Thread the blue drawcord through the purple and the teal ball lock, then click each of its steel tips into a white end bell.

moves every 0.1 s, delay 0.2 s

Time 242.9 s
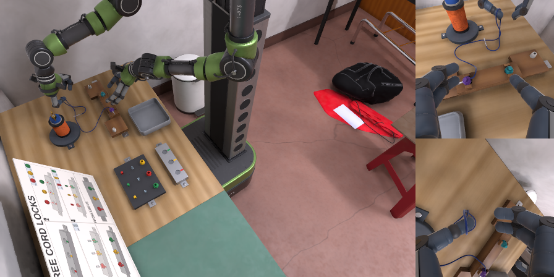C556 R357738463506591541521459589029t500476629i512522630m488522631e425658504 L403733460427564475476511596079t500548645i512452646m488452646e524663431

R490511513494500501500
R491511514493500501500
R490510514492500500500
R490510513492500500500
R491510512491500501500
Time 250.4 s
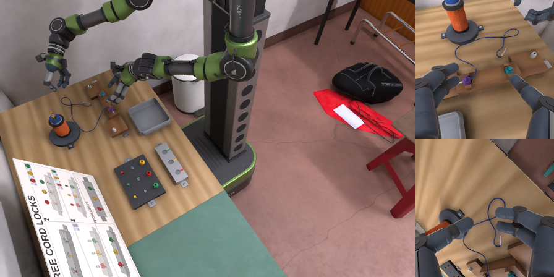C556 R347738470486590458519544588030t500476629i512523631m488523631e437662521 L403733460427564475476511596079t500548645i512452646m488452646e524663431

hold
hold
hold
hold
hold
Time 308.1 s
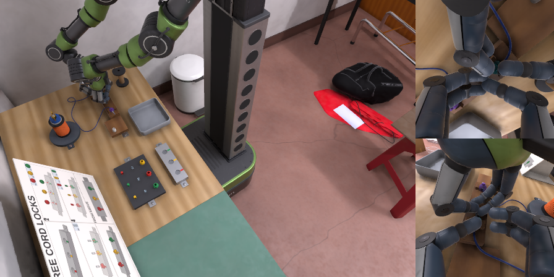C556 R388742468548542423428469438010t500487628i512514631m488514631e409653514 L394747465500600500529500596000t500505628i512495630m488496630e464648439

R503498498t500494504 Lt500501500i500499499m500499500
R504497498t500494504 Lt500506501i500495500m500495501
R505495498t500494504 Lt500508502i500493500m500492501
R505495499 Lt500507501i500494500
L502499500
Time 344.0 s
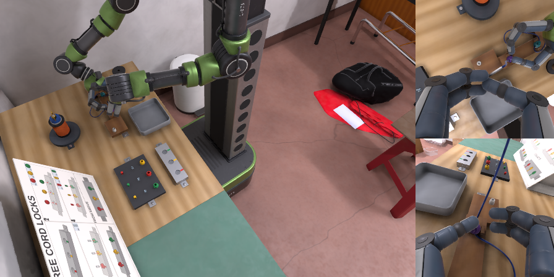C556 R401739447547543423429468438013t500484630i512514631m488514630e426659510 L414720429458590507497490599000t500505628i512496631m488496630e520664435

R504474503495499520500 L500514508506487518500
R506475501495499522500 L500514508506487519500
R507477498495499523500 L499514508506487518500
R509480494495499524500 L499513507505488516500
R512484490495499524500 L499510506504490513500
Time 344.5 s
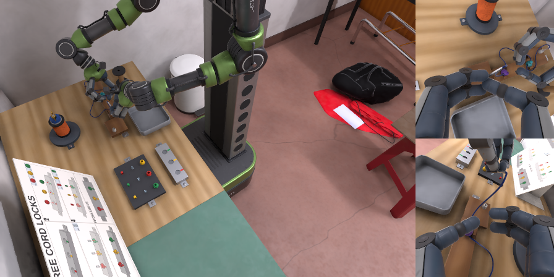C556 R402729448536551421442446439012t500484630i512514631m488514630e444663519 L413725433435576505483479596000t500505628i512496631m488496630e532662438

R514488486495499524500 L501507504503493509500
R516490484495499523500 L501504502
R515492484495499521500
R513493487495500518500
R509495491497500513500
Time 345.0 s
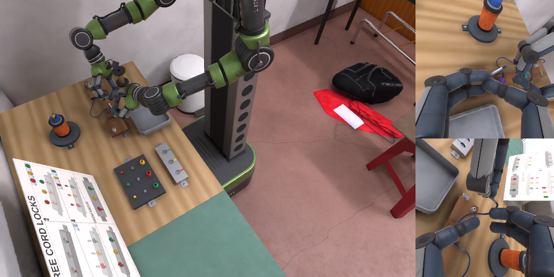C556 R407724442519554418465426443012t500484630i512514631m488514630e458663528 L413728434426567501476473593000t500505628i512496631m488496630e535662439

R505497496498500507500
hold
hold
hold
hold
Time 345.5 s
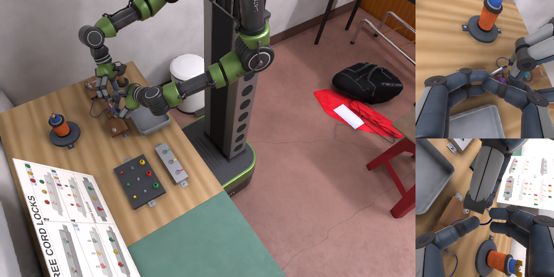C556 R409723440513554417473421445012t500484630i512514631m488514630e462663532 L413728434426567501476473593000t500505628i512496631m488496630e535662439

hold
L501499501
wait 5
R500501499
R500501496499501501500
R499502492
R499503490499502502500
R499503489
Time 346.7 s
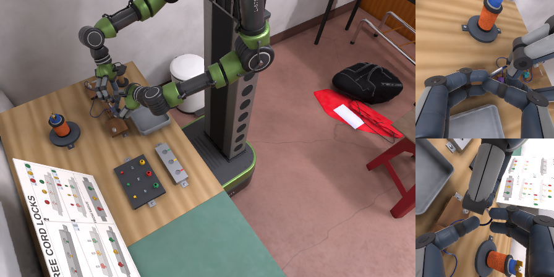C556 R409723439512553416473420446012t500484630i512514631m488514630e461663531 L413728434426567501476473593000t500505628i512496631m488496630e535662439

R499503490
R499502492
R499501495
R500501497
hold
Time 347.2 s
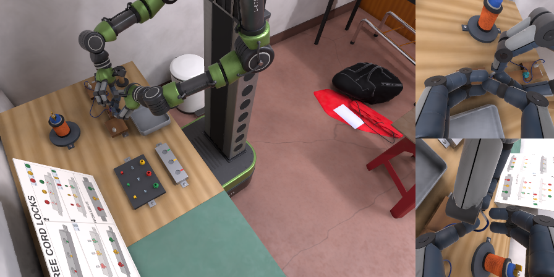C556 R408724434511553416474420446012t500484630i512514631m488514630e459663530 L413728434426567501476473593000t500505628i512496631m488496630e535662439

hold
hold
Rt500505499i500496500m500496500
Rt500506499i500495500m500495500
Ri500495500
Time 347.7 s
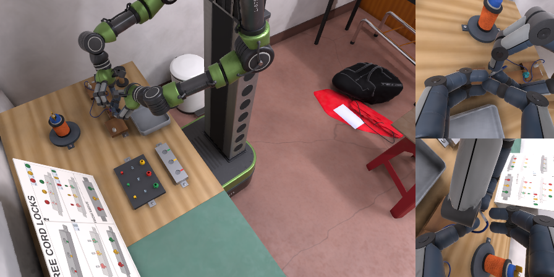C556 R408725434511553416474420446011t500485630i512514631m488513630e459663530 L413728434426567501476473593000t500505628i512496631m488496630e535662439

Rt500505500i500495500m500495500
Rt500504500i500495500m500495500
Rt500504500i500495500m500495500
Rt500503498i500497498m500497498
R501499500t500507495i500494496m500495497
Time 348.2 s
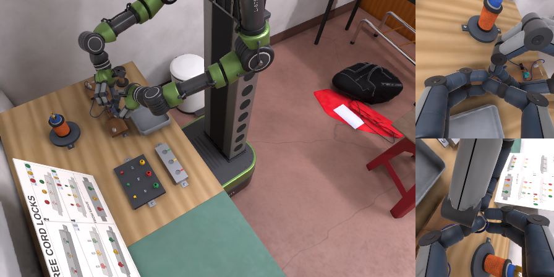C556 R408725434511553416474420446000t500493629i512507631m488505631e459663530 L413728434426567501476473593000t500505628i512496631m488496630e535662439

Rt500511491i500491493m500493494
hold
R501499501t500510493i500491495m500493496
Rt500506496i500494497m500494498
Rt500507496i500494497m500493497
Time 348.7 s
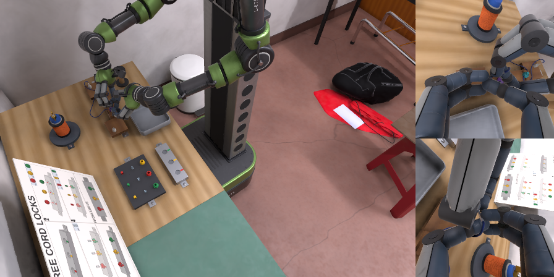C556 R408724434511553416474420446000t500498625i512502628m488503628e459663530 L413728434426567501477473593000t500505628i512497630m488496630e535662439

Ri500494497 Lt500497499i500503498m500503499
hold
Rt500507495 Lt500496498
Rt500508495i500493496m500492496
hold
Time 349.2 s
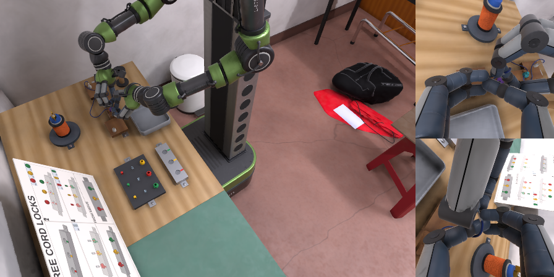C556 R408724434511553416473420446000t500499626i512502628m488503628e459663530 L413728434426567501477473593000t500505628i512497631m488497630e535662439

hold
Lt500495497i500504497m500504498
Ri500493496
hold
Rt500504497i500496498m500495498
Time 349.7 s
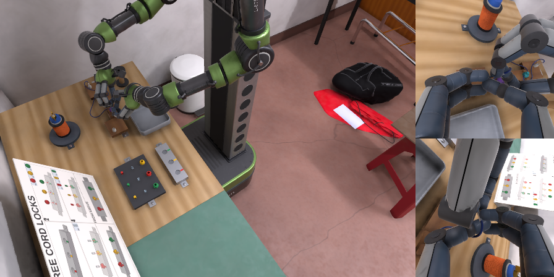C556 R408724434511553416473420446000t500500626i512501628m488503629e459663530 L413728434426567501477473593000t500505628i512497631m488497630e535662439

Rt500495501i500505500m500503500 L500499500
Rt500487503i500511502m500510502
Rt500487503i500512502m500510501
Rt500490503i500510502
Rt500495501i500505501
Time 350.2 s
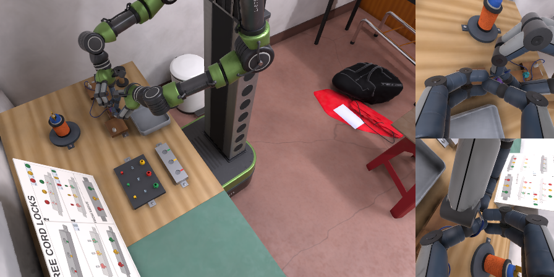C556 R408724434511553416473420446006t500488629i512511630m488511630e459663530 L413728434426567501477473593000t500505628i512496631m488497630e535662439

hold
hold
hold
R502499502494505502500
R503499503490509504500
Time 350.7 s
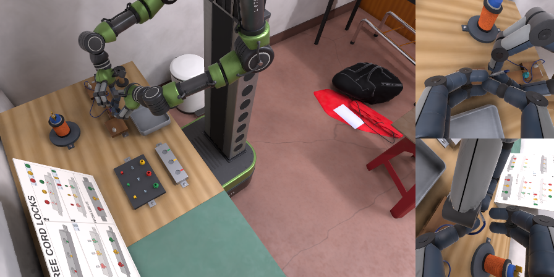C556 R408724434511553416474420446012t500485629i512514631m488513630e459663530 L413728434426567501476473593000t500505628i512496631m488497630e535662439

R503499504491509503500
hold
hold
hold
hold
